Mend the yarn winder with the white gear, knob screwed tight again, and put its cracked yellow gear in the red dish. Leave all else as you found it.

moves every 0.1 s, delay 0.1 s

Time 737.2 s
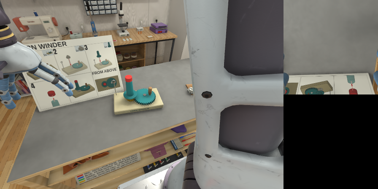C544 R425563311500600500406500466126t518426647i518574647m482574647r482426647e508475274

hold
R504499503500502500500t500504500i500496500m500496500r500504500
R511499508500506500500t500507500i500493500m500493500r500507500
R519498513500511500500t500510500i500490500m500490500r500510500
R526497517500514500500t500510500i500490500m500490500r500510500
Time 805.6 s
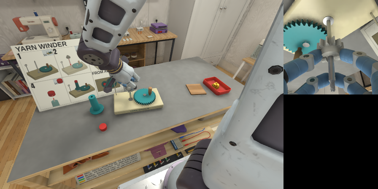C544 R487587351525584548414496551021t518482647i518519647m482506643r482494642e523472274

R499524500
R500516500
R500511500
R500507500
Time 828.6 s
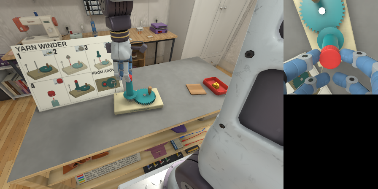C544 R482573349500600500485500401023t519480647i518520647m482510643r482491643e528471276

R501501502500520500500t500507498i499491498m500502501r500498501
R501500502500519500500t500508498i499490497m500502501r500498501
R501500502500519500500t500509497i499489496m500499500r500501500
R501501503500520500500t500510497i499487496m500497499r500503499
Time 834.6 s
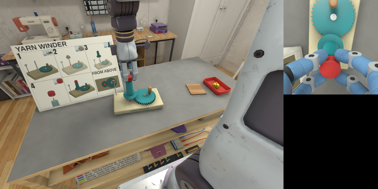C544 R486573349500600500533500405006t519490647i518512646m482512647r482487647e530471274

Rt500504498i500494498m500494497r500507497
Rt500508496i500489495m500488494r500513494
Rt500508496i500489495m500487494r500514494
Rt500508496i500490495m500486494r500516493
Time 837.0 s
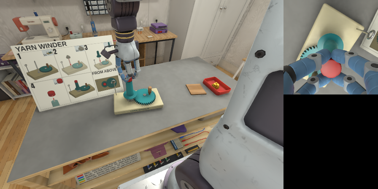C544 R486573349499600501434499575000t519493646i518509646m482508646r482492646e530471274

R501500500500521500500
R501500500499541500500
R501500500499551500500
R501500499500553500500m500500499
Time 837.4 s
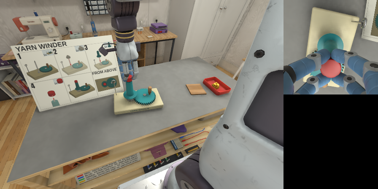C544 R486573349500600500478500598000t519492646i518508646m482508646r482492646e530471274

R501500499500553500500i500501500
R501500499500553500500
R501500500500553500500
R501500500500553501500
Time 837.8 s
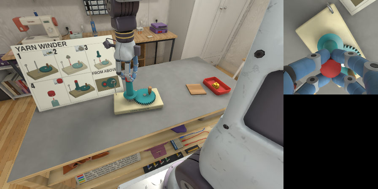C544 R486573349500600501553499585000t519492646i518508646m482509646r482492646e530471274

R501500499500554501500
R500500499500553500500m500500501
R500500499499552500500t499502500
R500500500499553500500t499500500
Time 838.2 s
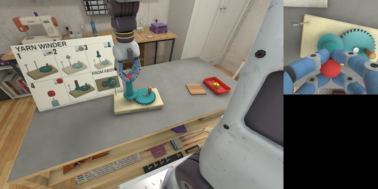C544 R486573349500600501598500522001t519492646i518509646m482509646r482491646e530471274

R501500500500553500500
R500500500500552500500
R500500500500552501500t500502500
R500500500500549501500
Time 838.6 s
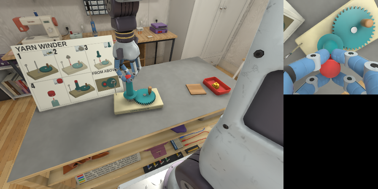C544 R486573349500600500584500446001t519492646i518509646m482508646r482491646e530471274

R500500500500530500500t500499500i500503500m500502500r500498500
Rt499493500i500506500m500506500r500494500
R501500500500497500500t499490500i500508500m500509500r500491500
R501500500500489500500t499491500i500508500m500509500r500491501
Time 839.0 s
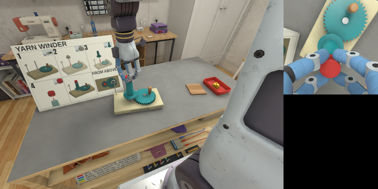C544 R486573349500600501569500427011t518487647i518513646m482513646r482487646e530471274

R500500500500472500500r500493501
R500500500500455500500t500498500
R500500500500447500500m500501500r500499500
R500500500500445499500r500501500
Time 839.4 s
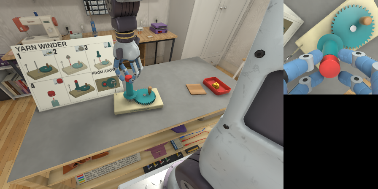C544 R486573349500600500597500477021t518482647i518518646m482518646r482481647e530471274

R500500500500445499500
R500500500500445500500
R500500500500446500500
R500500500500446500500
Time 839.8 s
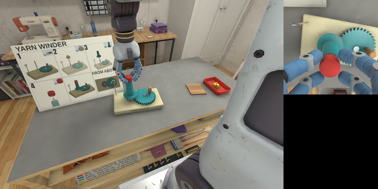C544 R486573349500600500583500556021t518482647i518519646m482518646r482482647e530471274

R500500500500445500500
R500500500500445500500
R500500500500446500500
R500500500500446500500
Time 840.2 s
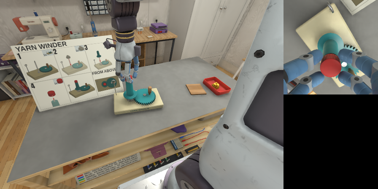C544 R486573349500600500516500599021t518482647i518519646m482518646r482482647e530471274

R500500500501445500500
R500500500501445499500
R500500500500446499500
R500500500500446499500
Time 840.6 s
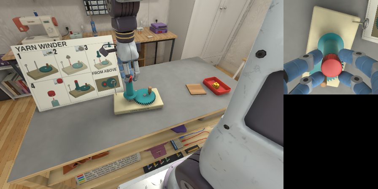C544 R486573349500600501439499579021t518482647i518519646m482518646r482482647e530471274

R500500500500445500500
R500500500500445500500
R500500500500446499500
R500500500500446499500
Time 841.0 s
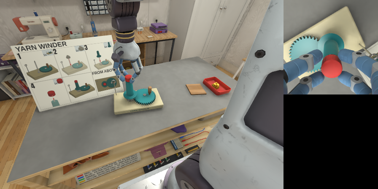C544 R486573349500600501400500510021t518482647i518519646m482518646r482482647e530471274

R500500500500445500500
R500500500500445500500
R500500500500446499500
R500500500500446499500
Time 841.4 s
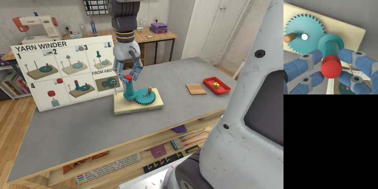C544 R486573349500600500425500434021t518482647i518519646m482518646r482482647e530471274

R500500500500445500500
R500500500500445500500t500502500i500499500m500499500r500502500
R500500500501446500500t500505500i500496500m500496500r500505500
R500500500501449500500t500505500r500505500
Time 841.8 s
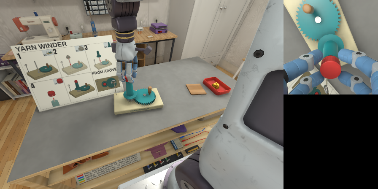C544 R486573349499600501506501400016t518485647i518517646m482517646r482485647e530471274

R500499500500464499500t500505500i500496500m500496500r500505500
R500500500500482499500t500505500i500496500m500496500r500505500
R500500500500493500500i500496500m500496500
R500500500t500501500i500496501m500496501r500501500
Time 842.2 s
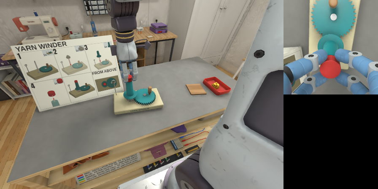C544 R486573349500600501532501405007t518489647i518512646m482513647r482488647e530471274

Rt500507497i500492497m500491497r500511496
Rt500519490i500476487m500475486r500528485
Rt500520489i500476485m500473484r500529483
R500499500500499500500t500509495i500487493m500483491r500519490
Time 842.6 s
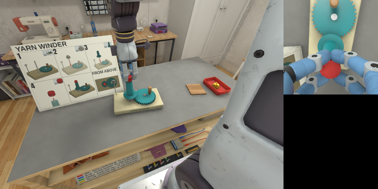C544 R486574349500600500532500405000t519495644i518506644m482507644r482493645e530471274

R501499499500502500500i500489494m500488494r500515492
R501498499500521500500i500488494m500487494r500517492
R501498500500541500500t500510495i500486493m500485492r500518490
R501499500500551500500t500511494i500485492m500483491r500520489
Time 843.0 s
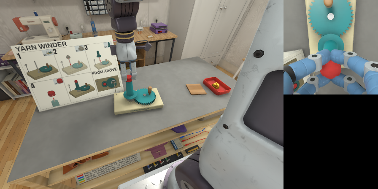C544 R486574349500600500503500400000t519494644i518506644m482507644r482493645e530471274

R501499500500553501500
R501498500500553501500r500519490
R501498500500553500500
R500498500500553500500t499512495i500483492m500482491r500520489
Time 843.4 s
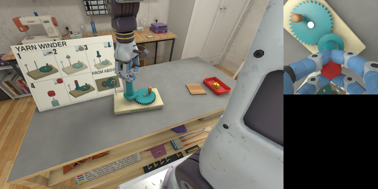C544 R486574349500600500431500427000t519495644i518506644m482507644r482493645e530471274

R500498500500553501500t499512494
R501498500500553501500
R501498500500553501500t500511494i500485492m500483491r500519490
R500499500500553500500t500509496i500487494m500485493r500516492
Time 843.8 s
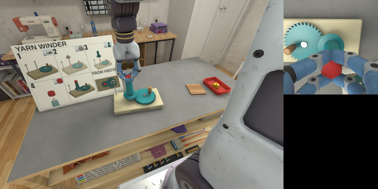C544 R486574349500600500400500508000t519495644i518507644m482508645r482494645e530471274

R500499500500553500500t500508497i500488495m500487494r500514493
R500498500500552500500t500507497i500490496m500488495r500513494
R501499500500552501500t499506497i500491496m500489495r500512494
R501499500500553501500t499504498i500494497m500492497r500509496
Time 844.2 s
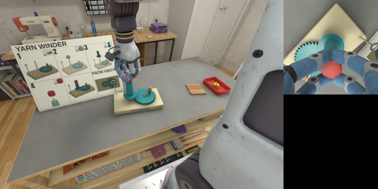C544 R486574349500600500428500569000t519495645i518507645m482508645r482493645e530471274

R501499500500549500500t499503499i500496498m500495498r500507497
R501499500500531500500t500501499i500498499m500497499r500505498
Rt500501500i500499500m500498499r500503499
Rt499500500i500500501m500498500r500502499
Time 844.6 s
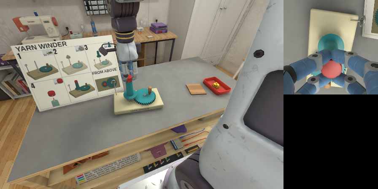C544 R486574349499600500467500595000t519494645i518508645m482509645r482493646e530471274

Rt499500500r500503499
R501499501500503500500i500501500m500499500r500502499
R501500501500521500500
R501500500500541500500t500499500r500501499
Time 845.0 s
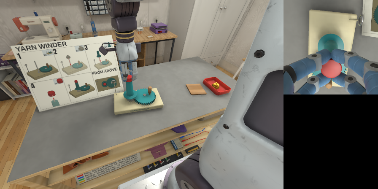C544 R486573349499600500480500598000t519493646i518508646m482509646r482492646e530471274

R501500500500550500500i500501500
R501500500500552500500t500499500m500499500
R501500500500553500500t499502499i500498499m500497498r500503498
R501500500500553500500t499505498i500494498m500493497r500507497
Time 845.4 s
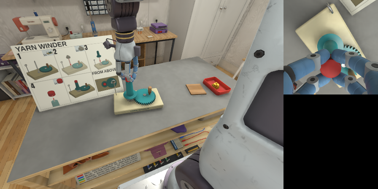C544 R486574349500600501562500578001t519492646i518509645m482509645r482492646e530471274

R501500500500553500500t499506497i500491496m500491496r500510496
R501499500500552501500t500508497i500490496m500489496r500512495
R501499500500552501500m500490496r500511495
R500499500500553500500t500507497i500492496m500492496r500510495
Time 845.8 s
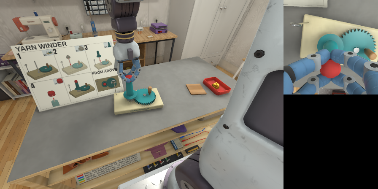C544 R486574349500600501599500512000t519493646i518507645m482507645r482493646e530471274

R500499500500553500500t499505498i500495498m500494498r500508497
R500499500500552500500t499502499i500497499m500497499r500505498
R501499500500552501500t499501499i500499499m500498499r500503498
R501499500500549501500t500501499i500499499m500499499r500503498
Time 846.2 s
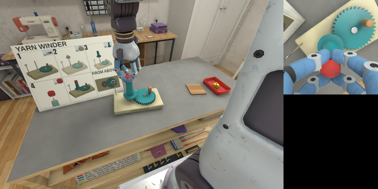C544 R486574349500600501579501439000t519492646i518507645m482508645r482492646e530471274

R501499500500530500500t500499500i500502500m500501500r500500499
Rt500494501i500507501m500506501r500494501
R500499500500497500500t499491501i500510501m500510501r500491501
R500499500500488500500t499491501i500510501m500510501r500490501
